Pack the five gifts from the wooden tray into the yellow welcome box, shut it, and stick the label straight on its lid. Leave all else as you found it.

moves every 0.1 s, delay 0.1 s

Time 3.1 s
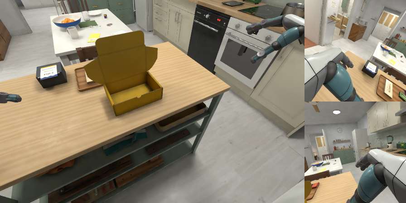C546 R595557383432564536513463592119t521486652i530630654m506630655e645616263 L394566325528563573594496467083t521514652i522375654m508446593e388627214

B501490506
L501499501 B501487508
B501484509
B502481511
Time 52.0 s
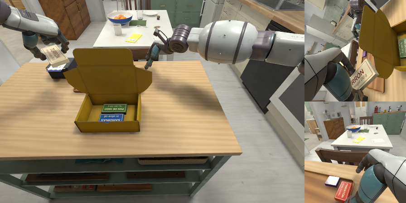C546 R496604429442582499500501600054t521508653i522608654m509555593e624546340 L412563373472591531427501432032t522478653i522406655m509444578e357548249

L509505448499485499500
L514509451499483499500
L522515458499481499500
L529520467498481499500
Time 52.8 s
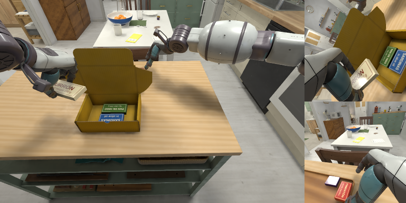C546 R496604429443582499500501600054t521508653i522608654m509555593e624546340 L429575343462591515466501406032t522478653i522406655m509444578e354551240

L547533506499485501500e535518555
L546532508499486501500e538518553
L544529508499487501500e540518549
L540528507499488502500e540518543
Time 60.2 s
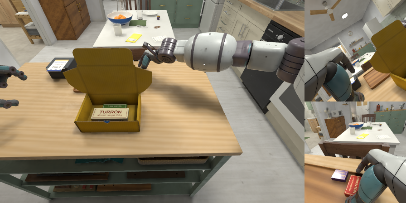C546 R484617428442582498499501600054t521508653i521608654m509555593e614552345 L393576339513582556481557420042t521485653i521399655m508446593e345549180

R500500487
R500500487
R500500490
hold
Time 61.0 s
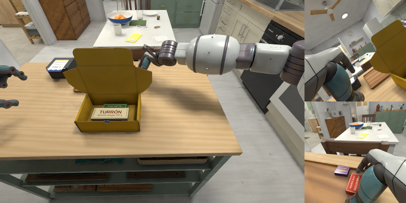C546 R484617423443582499499501600054t521508653i521608654m509555593e616553344 L393576339513582556481557420042t521485653i521399655m508446593e345549180

R500500501
hold
hold
R501502500
R501505500500501500500
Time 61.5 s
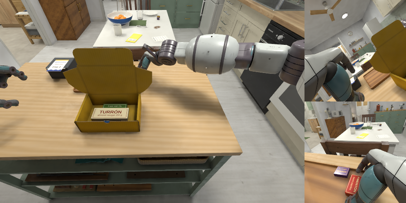C546 R484617424442582498499501600054t521508653i521608654m509555593e616553344 L393576339513582556481557420042t521485653i521399655m508446593e345549180

R501509500
R500511500e499502500
R500510500e498501501
R500507500
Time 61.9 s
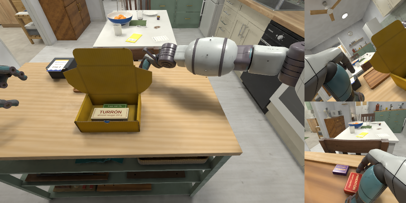C546 R484620424442582499500501600054t521508653i521608654m509555593e616554344 L393576339513582556481557420042t521485653i521399655m508446593e345549180

hold
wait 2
R500502500t499501500i500498500
R500500500t499504500i500494500
hold
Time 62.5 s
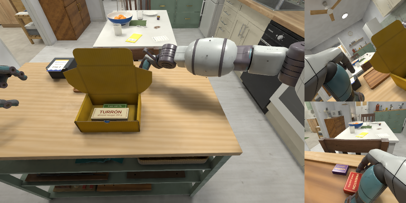C546 R484621424442582499500501600053t522508653i521608654m509555593e615554344 L393576339513582556481557420042t521485653i521399655m508446593e345549180

Rt499504500i500494500
Rt500504500i500495500
Rt500504500i500495500
Rt500504500i500495500
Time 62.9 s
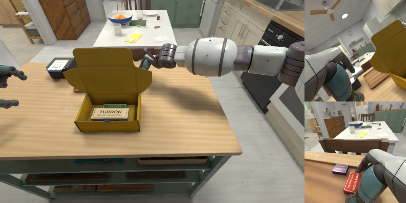C546 R484621424442582499500501600045t522513653i521600654m509555593e615554344 L393576339513582556481557420042t521485653i521399655m508446593e345549180

Rt500504500i500495500
Rt499500500i500499500
Rt500504500i501496500m500500499
Rt500509499i501491499m500499496
Rt500512499i501489499
R500500500m500500496
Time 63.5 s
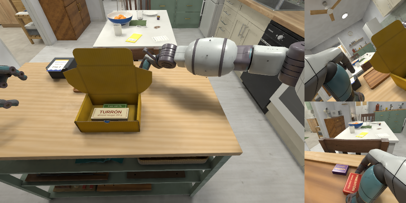C546 R484621424442582499500501600041t522515653i522597654m509554590e615554344 L393576339513582556481557420042t521485653i521399655m508446593e345549180

Rt500513499i501487499m500500496
R500499500m500500496
R500493500m500500496
R501484499m500500496
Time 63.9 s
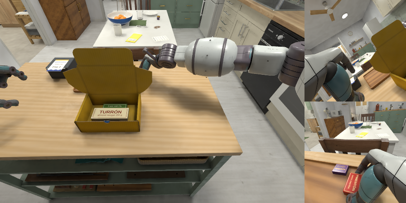C546 R484621424442582499500501600040t521515653i521597655m509554585e616554344 L394576339513582556481557420042t521485653i521399655m508446593e345549180

R506471493
R513463485500499499500t501513499m500500496e520481491
R522468473499498499500e530480484
R531480463499497499500e537485477
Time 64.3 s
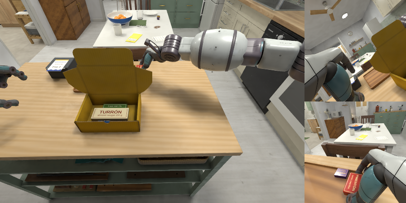C546 R488609420443582499499501600040t521515653i521597655m509554580e620550342 L394576339513582556481557420042t521485653i521399655m508446593e345549180

R535489458499496499500m500502499e540490472
R536490457498496498500e541489469
R535490457498496498500e538490468
R535490457498496499500e536489466
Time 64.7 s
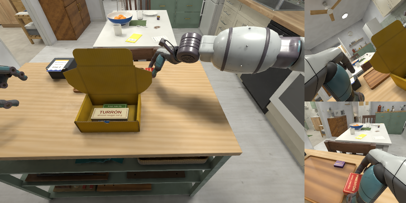C546 R502603403445583495495502600041t521515653i521597655m509556579e636545331 L393576339513582556481557420042t521485653i521399655m508446593e345549180

R534490457498496499500
R533489456497496499500
R529491453496495498500
R523491451495494498500
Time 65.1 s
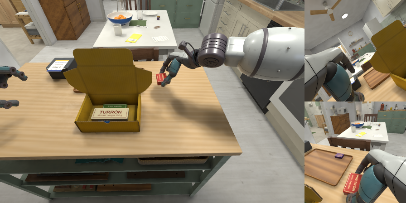C546 R517599385446584491490505599041t521515653i521597655m509556579e652541316 L393576339513582556481557420042t521485653i521399655m508446593e345549180

R514491449493493498500
R506491448491492498500
R494493449489491497500
R482494451488491497500
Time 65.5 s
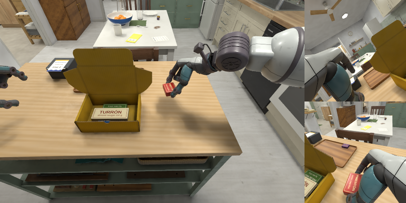C546 R522595363450584478481514597041t521515653i521597655m509556579e661538304 L393576339513582556481557420042t521485653i521399655m508446593e345549180

R469497456488492498500
R460498463490494499500e478500533
R452500472e468502542
R448500480499500500500e461504546
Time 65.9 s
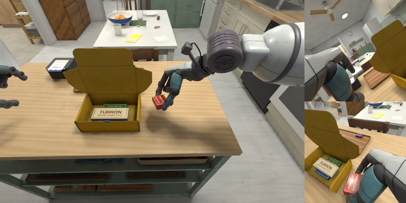C546 R509593344455581462473529592041t521515653i521597655m509556579e656538311 L393576339513582556481557420042t521485653i521399655m508446593e345549180

R445503487502503502500e457509546
R444503494505505503500e453510545
R444504500507507503500e446511545
R444504503509508503500
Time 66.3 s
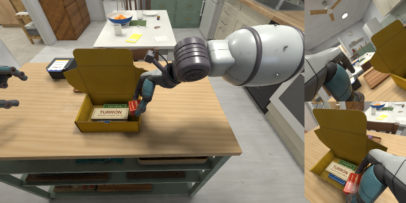C546 R486595340452581467477524594041t521515653i521597655m509556579e638541330 L393576339513582556481557420042t521485653i521399655m508446593e345549180

R445505505510509503500
R445504506510509503500e436518535
R447505506510509503500e434518530
R451505505509508503500e438516524
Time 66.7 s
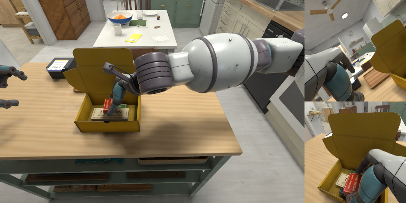C546 R466596342447583482487512598041t521516653i521597655m509556579e613547346 L393576339513582556481557420042t521485653i521399655m508446593e345549180

R463505504507506503500e451513515
R476503503505504502500e469508509
R490501501503502501500
R498500500
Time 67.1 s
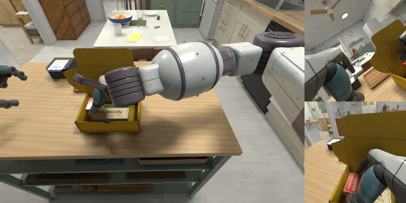C546 R449598344443582496495502600041t521515653i521597655m509556579e593552353 L394576339513582556481557420042t521485653i521399655m508446593e345549180

hold
hold
R501503507502502501500
R501508513503503502500
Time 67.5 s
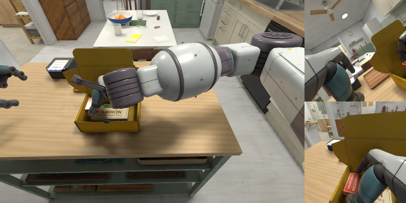C546 R449598344442582497496501600041t521515653i521597655m509556579e591552354 L393576339513582556481557420042t521485653i521399655m508446593e345549180

R501521511502502502500
R501531505501501501500e502517496
R501530501e500515497
R500522500e499511498
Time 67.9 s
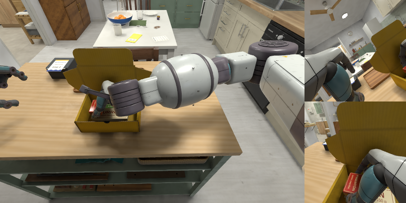C546 R449608348441581501499498600041t521515653i521597655m509556579e592558352 L393576339513582556481557420042t521485653i521399655m508446593e345549180

R500516499
R500509500
R500504500
R500503500
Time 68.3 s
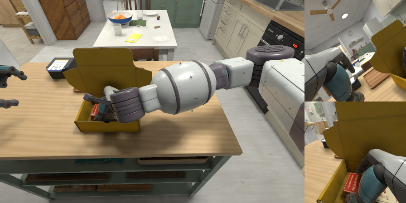C546 R449613348441580501499498600041t523516653i521597655m509556579e592561352 L393576339513582556481557420042t521485653i521399655m508446593e345549180

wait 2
R500501500t500506500i500494500
R500500500t500501500i500499500
Rt500499500i500501500
hold
Rt500499500i500501500
Rt500499500
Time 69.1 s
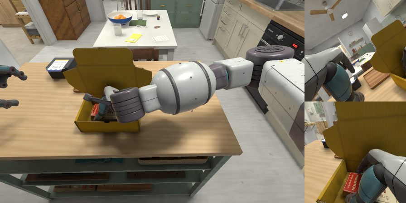C546 R449613348441581501499498600044t523514653i521599655m509556579e592561352 L394576339513582556481557420042t521485653i521399655m508446593e345549180

Rt500495500i500505500m500500501
Rt499495500i500506500m500499506
Rt499497500m500500507
Rt499501500m500500507
R500498500m500500507
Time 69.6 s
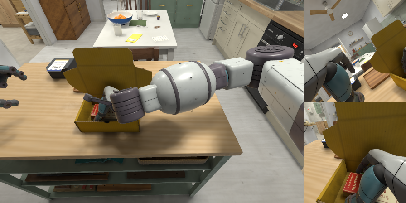C546 R449613348441581501499498600051t522509653i521604655m509555584e592561352 L394576339513582556481557420042t521485653i521399655m508446593e345549180

R500488500m500499506
R502476499501499499500m500499505e501486502
R507462498502496497500e507471503
R512452496503492494500e513462502
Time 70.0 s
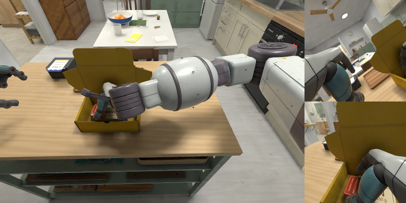C546 R450606348442581501497497600049t521511653i521605655m509555592e593559352 L393576339513582556481557420042t521485653i521399655m508446593e345549180

R517449494505488492500e520458499
R521450494506486490500e524457496
R523452494506485489500e525457493
R523452493506485489500e526460491
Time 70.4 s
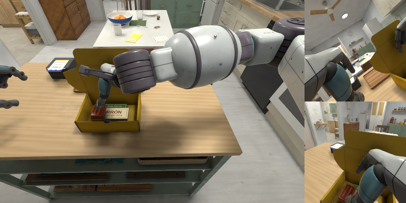C546 R458586346452588498480491597049t521511653i521605655m509555593e600543352 L393576339513582556481557420042t521485653i521399655m508446593e345549180

R523452493506485489500e525463489
R523453493506485488500e522463488
R523452493506485489500e521465487
R523452493506485489500e520469486 Le500500500
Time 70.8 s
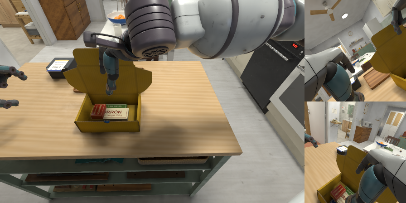C546 R468566343467594498458487590049t521511653i521605655m509555593e610527348 L393576339513582556481557420042t521485653i521399655m508446593e345549180

R523453493505485489500e518473486
R522453493506485489500e514475487
R522453493506485489500e512475487
R522454493506485488500
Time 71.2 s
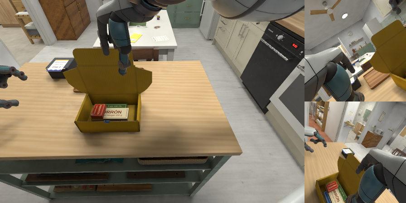C546 R479547340482598502437487577049t521511653i521605655m509555593e618515342 L393576339513582556481557420042t521485653i521399655m508446593e345549180

R522457496506485489500
R520462499506485489500
R517470505506485489500
R513479511507485490500
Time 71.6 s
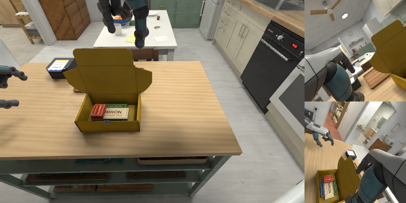C546 R488530339496599509420491560049t521511653i521605655m509555593e622507338 L393576339513582556481557420042t521485653i521399655m508446593e345549180

R506495522508485491500e501499499
R501509532508486492500e499505502
R495524538507488494500e498512505
R491533540506490496500
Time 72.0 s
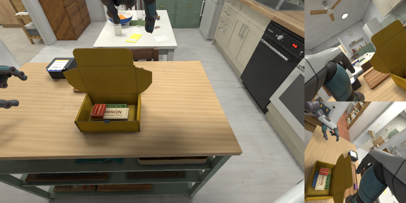C546 R491529349505598520409496541049t521511653i521605655m509555593e623507337 L393576339513582556481557420042t521485653i521399655m508446593e345549180

R488538539506492497500
R487539538505494498500
R487539537505494499500
R487540538505494499500e495517507
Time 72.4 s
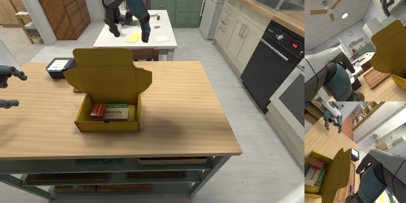C546 R485544366506596528405498530049t521511653i521605655m509555593e620514341 L393576339513582556481557420042t521485653i521399655m508446593e345549180

R488540538505493499500e492515507
R488539538505493499500e491517508
R487539538506494500500e489519508
R487540538506494500500e488517508
